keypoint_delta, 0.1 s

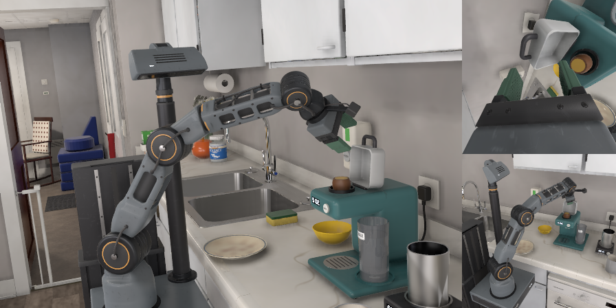R 270 196 1237, 66 65 36, -36 71 -61, 66. Camera 550, -1 18 98, 100 7 0

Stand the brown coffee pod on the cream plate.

R502502497480522509489508490
